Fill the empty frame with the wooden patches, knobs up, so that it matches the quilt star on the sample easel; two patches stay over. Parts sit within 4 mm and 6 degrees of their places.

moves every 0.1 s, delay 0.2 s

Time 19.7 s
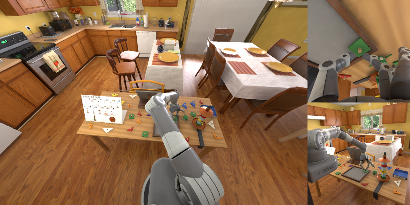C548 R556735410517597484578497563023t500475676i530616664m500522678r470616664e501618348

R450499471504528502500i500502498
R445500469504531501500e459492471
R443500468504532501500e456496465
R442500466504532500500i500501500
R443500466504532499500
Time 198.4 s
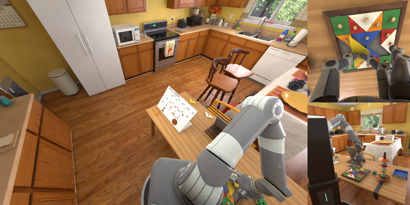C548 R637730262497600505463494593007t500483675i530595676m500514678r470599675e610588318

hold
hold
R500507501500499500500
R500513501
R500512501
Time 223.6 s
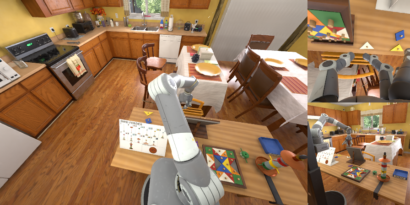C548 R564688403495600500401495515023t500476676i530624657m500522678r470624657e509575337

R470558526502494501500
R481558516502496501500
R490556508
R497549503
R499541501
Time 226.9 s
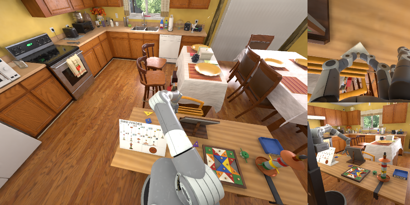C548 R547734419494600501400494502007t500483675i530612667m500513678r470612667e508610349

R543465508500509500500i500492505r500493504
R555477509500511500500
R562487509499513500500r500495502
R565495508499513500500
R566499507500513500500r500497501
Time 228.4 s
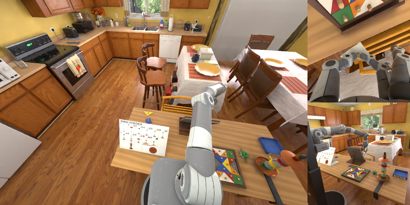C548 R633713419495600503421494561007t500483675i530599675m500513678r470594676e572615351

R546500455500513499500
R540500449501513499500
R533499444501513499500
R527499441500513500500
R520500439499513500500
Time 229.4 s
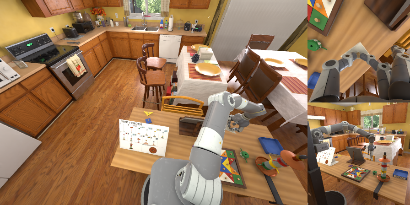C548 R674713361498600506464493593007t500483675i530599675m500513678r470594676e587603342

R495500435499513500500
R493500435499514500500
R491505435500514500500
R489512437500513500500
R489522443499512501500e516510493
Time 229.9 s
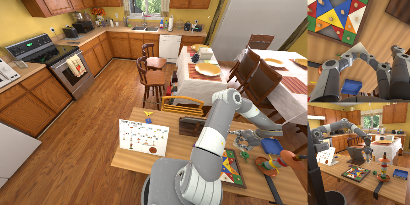C548 R673714325500600506489494599007t500483675i530599675m500513678r470594676e589596339

R489530451499510501500
R492534466499507500500
R495532480499504500500
R498525490499502500500
R499517497
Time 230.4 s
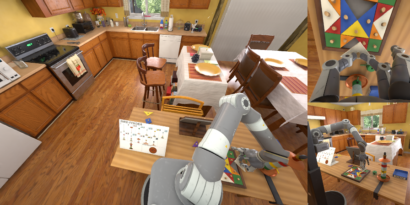C548 R668725298500600506509494599007t500483675i530599675m500513678r470594676e598600334

R500509500
hold
hold
hold
hold
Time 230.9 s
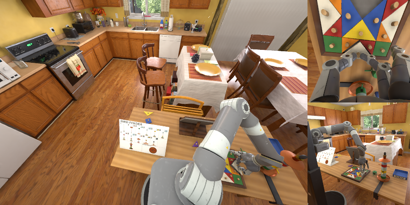C548 R667735294501600506511494599007t500483675i530599675m500513678r470594676e601606333

R499506501500499500500
R499512501499497501500
R500512500
R500509500
R500507500
R500506500
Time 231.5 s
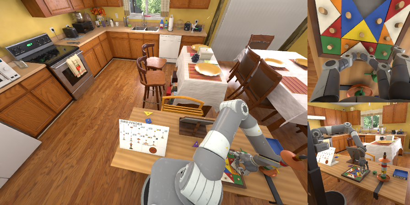C548 R667739294499600505509495600007t500483675i530599675m500513678r470594676e602609333

R500506500
R499505501m500486494
R498505501
hold
hold
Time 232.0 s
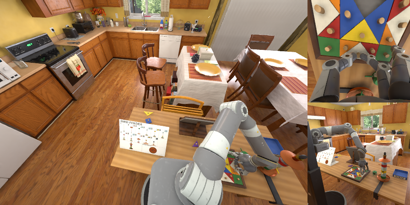C548 R667742294499600505509495600007t500483675i530599675m500513677r470594676e603611333

Rt500508497m500489496
Rt500503499m500496499
Rt500499500m500501500
Rt500498500m500502500
Rt500496500m500503500
hold
Rt500497500i500503498m500503500r500504498
hold
R500499500t500496500i500506497m500504499r500507497
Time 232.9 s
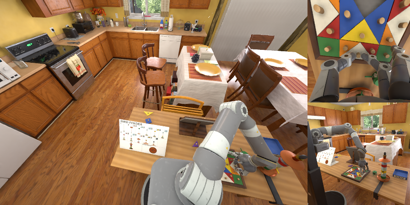C548 R666743294500600505509495600014t500480675i530599675m500517678r470594676e603611333

R500494500t500495501i500514491m500503500r500513493
R500487500t500497500i500515490r500520488
R500476500t500499500i500513491r500516490e493486503
R500466500i500511491m500501500r500511492
R500456500i500508494r500508494
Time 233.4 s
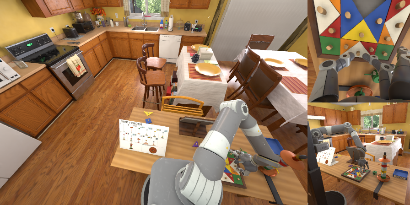C548 R666739294500600505509495600022t500475676i530614665m500521678r470612666e602609333

R500449500i500504496r500507495
R498443501500499500500i500504496
R494440505500496500500r500502498e477464501
R484440512500491501500
R474441519500485501500r500501499
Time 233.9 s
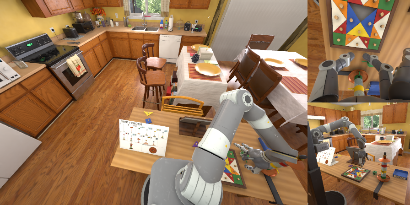C548 R666711295501600505507495600023t500475675i530624658m500522678r470624657e594592334

R465445525499480501500r500505496
R459449530499476501500r500505496
R456454534499474501500r500502498e440468500
R454458535500472501500e439472496
R452464536500471501500r500500499
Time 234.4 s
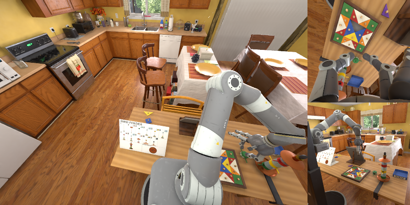C548 R649681307499600505473495596023t500475675i530624657m500522678r470625656e570570335

R450470537499471501500
R448478539499470501500r500504496
R446487541500468501500r500505496
R445494541500467501500
R445498541500467501500
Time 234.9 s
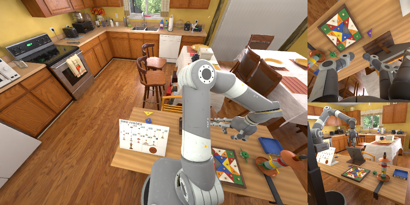C548 R622664328497600503426495567023t500475675i530624657m500522678r470621660e536557330

R445500541499467501500r500501499
R445501541500468501500
R445500541500468501500
R445500541500468501500e473501486
R445500541500468501500e476502488
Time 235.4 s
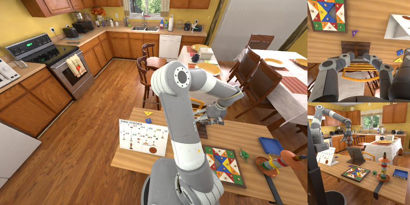C548 R591663350496600500401496511023t500475675i530624657m500522678r470625657e512553320

R446500541500468501500e481502490
R446500540500468501500e484503492
R445500540501468501500e486505495
R445500541501469501500
R445501541500469501500
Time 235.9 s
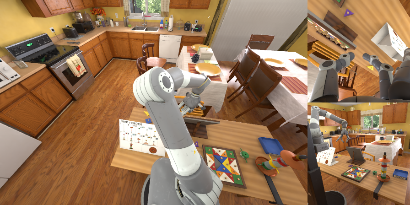C548 R561663373496600496413495451023t500475675i530624657m500522678r470625657e499554314

R446503540500468501500
R446507540501468501500
R446516540501469501500
R448525539500470501500
R451534537501471501500
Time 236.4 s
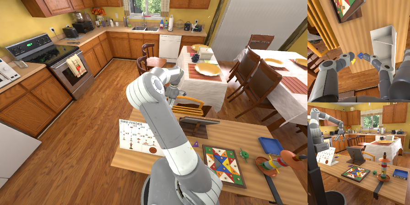C548 R531666396498600494458494410023t500475675i530624657m500522678r470625657e493560315

R453539535501472501500
R455543534501474501500
R457546533501475501500
R459549532501475501500
R460551531502476501500
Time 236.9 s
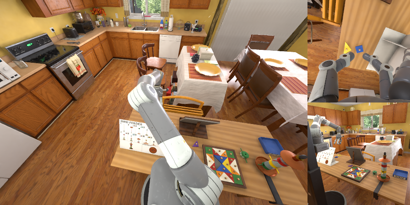C548 R504686415501600493511493401023t500475675i530624657m500522678r470625657e488579328

R465554527502479501500
R471557523501483501500
R481557516501489501500
R491556509502495501500
R498549504502498501500
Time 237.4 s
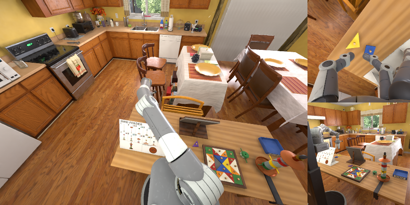C548 R485712429504600493547492412023t500475675i530624657m500522678r470625657e491609341

R501541502
R502529501
R502519500
R501509500
hold
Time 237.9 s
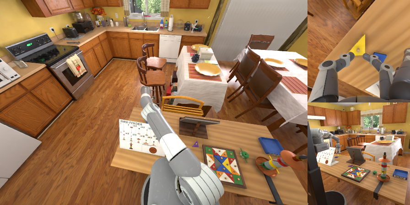C548 R483737431503600494552493415023t500475675i530624657m500522678r470625657e496630344

hold
hold
R500507500
R501513499
R501514499
R500510500t500503500m500496500
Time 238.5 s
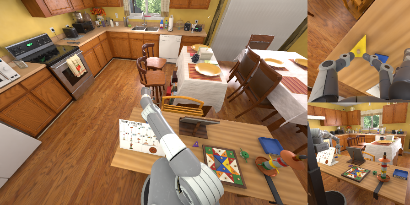C548 R483739431503600495552494415023t500475675i530624657m500522678r470625657e496633345

R500507500t500504500
R500504501m500495500
Rt500504500m500495500
Rt500504500m500495500
Rt500504500m500495500
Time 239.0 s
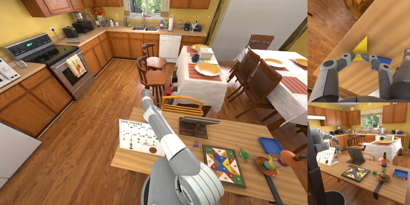C548 R483745431503600495552494415016t500478675i530624657m500518678r470625657e498637345

Rt500504500m500495500
Rt500501499i500499501m500496498r500499501
Rt500505498i500495505m500490496r500496504
Rt500509496i500493506m500485493r500493506
R500494499i500493506r500491507
R500486499t500510496i500492506m500485493r500490508
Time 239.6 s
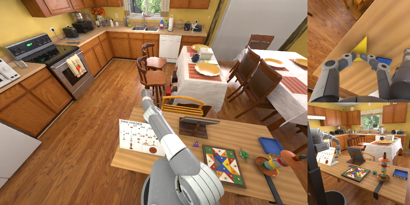C548 R483745431503600495552494415009t500481676i530623658m500514678r470624657e498637345

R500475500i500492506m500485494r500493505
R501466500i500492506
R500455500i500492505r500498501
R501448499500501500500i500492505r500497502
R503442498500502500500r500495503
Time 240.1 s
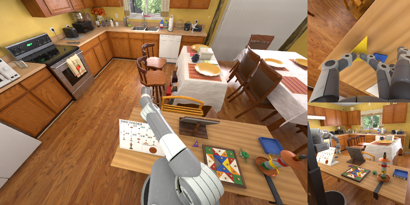C548 R483735431503600495552494414007t500482675i530612668m500513678r470609669e494628344

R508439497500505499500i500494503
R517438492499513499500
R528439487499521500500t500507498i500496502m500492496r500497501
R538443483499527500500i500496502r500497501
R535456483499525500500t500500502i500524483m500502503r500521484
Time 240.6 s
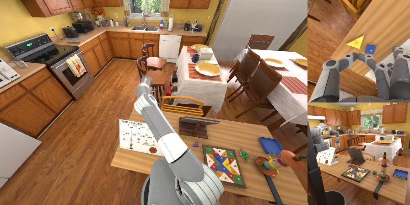C548 R487703429502600496542495409000t500486674i530601674m500505675r470604672e489602339

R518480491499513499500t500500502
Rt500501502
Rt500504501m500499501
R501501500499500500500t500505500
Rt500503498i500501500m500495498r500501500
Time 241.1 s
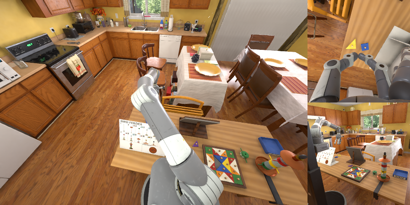C548 R499685423500600495512495401000t500486676i530620661m500508678r470621660e489586333

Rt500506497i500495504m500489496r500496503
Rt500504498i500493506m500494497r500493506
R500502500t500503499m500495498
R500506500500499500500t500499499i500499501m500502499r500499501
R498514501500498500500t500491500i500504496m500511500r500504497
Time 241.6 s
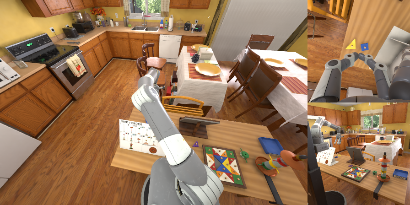C548 R499686423500600494512494401000t500488676i530622659m500507678r470622659e490586333

R495524502500495500500t500488500i500506495m500515500r500506495
R491533504500492500500m500512500
R487541506500488500500
R485546507500485500500i500501499
R484549507501484500500
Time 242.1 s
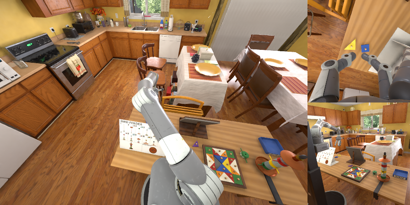C548 R497696424501600494519494402018t500478676i530624658m500520678r470624658e489593336

R483549508501484500500
R483548508501484500500
R484546507501485501500
R487541505501488501500
R491533504501492500500
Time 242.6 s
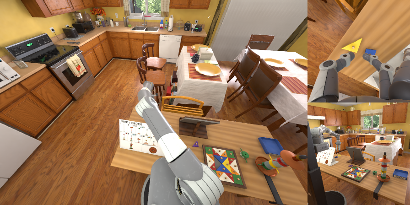C548 R488722428504600494548493412023t500476676i530625657m500522678r470624657e490615342

R495523503501496500500
R498514502501498501500
hold
R499501500
hold
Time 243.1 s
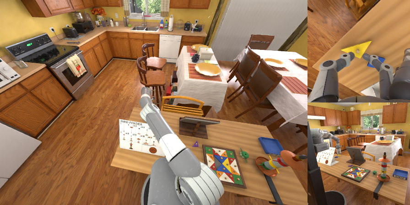C548 R484739430504600495559493420023t500476676i530625657m500522678r470624657e494630344

hold
R501506501
R501512501
R501514500
R500511500t500504500m500497500
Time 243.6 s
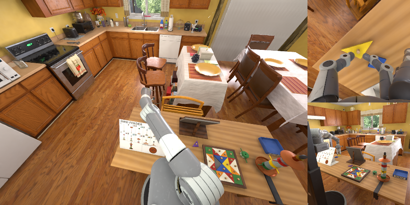C548 R483740430504600495559494420023t500476676i530625657m500522678r470624657e495631344

R500507500t500505500m500496500
R500504500t500505500
R500502500t500505500m500496500
Rt500505500m500496500
Rt500505500m500496500
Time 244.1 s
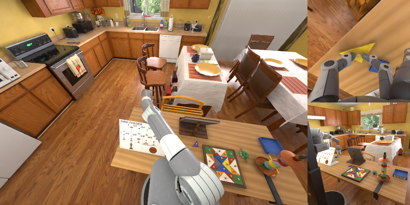C548 R483745430504600495559494420016t500480676i530625657m500519678r470624657e497636345

Rt500505500m500501500
Rt500502499i500499501m500496499r500499501
Rt500505497i500495505m500490496r500494505
R500500499t500508496i500493506m500483493r500493506
R500495500t500509496i500493506r500492506
R500487500i500492506r500492506
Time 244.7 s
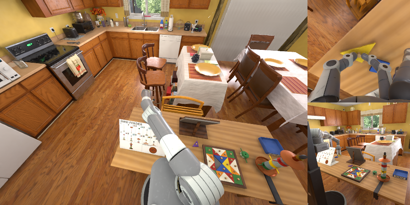C548 R484745430503600496559494420009t500484676i530624658m500516678r470623658e497636345

R500475500i500492506r500492506
R500465500i500492506r500492505
R500456500i500492505r500492505
R501449499i500492505r500492505
R504442498500502499500i500493504r500492505
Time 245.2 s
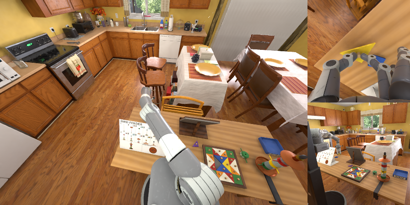C548 R483735430503600496559495420008t500484675i530612667m500515677r470611668e493627343

R508439496499505499500i500493504r500492505
R518438491499512500500
R530440486499520500500
R540443481499526500500i500497501r500498501
R546448478499530500500
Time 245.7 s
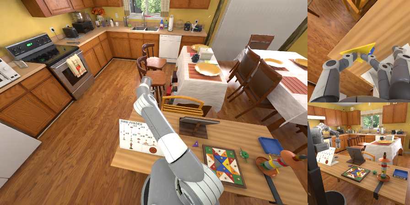C548 R486707429503600496555495416008t500484675i530602673m500515677r470600674e489602338

R549453475499534499500i500497501
R551456473498536499500i500496501
R553460470498537500500
R556465468499538500500
R558474465499540499500
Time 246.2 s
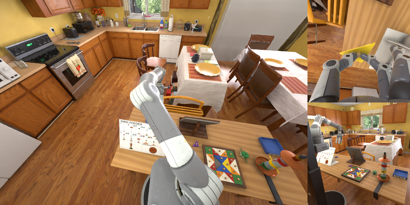C548 R512676416500600495496495400008t500484675i530596676m500515677r470597676e491576328

R558482463498542499500
R557491462498542499500
R557498460499542499500
R556500458499542500500
R554499458499542500500
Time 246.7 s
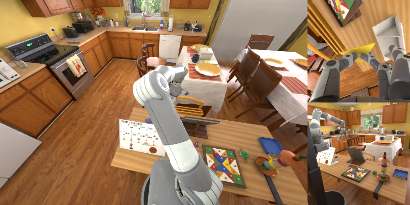C548 R539664399496600496433494426008t500484675i530594676m500515677r470597676e498561320

R554500457499542499500e508495500
R552500455499542499500e508497502
R550500453499541500500e511497504
R550500453499541500500
R549501452499541499500
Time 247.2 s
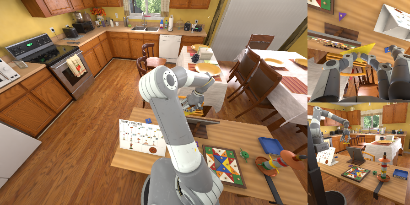C548 R572664373494600501400494505008t500484675i530594676m500515677r470597676e503556318

R547502451499542499500
R545509450499542499500
R544519450499540499500
R541529451500539500500
R538536452500537500500
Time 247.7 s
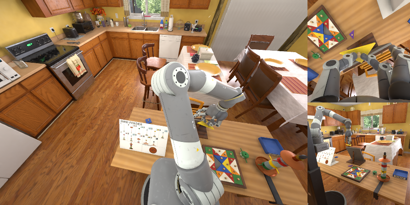C548 R596664349495600505429493570008t500484675i530594676m500515677r470597676e514555323

R536540453499535499500
R534544454499534499500e549526526
R531546457500533499500e553529523
R529549458500531499500e557531518
R525553462500527499500e557534514
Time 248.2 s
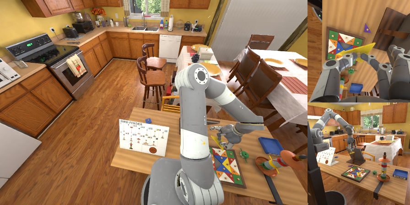C548 R619685319499600506501494600008t500484675i530594676m500515677r470597676e539565337

R520556469500522499500e554538510
R513556480500514499500e543539508
R506554490500507499500e532539507
R502548498500502499500e521535507
R500540501e514530506
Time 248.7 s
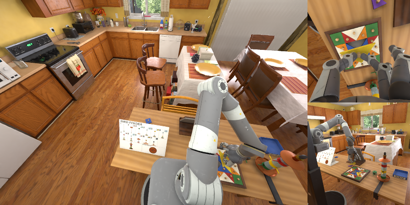C548 R631715301502600506547494588008t500484675i530594676m500515677r470597676e569584343

R499529502e508522504
R499518501e505514502
R500508501
hold
hold
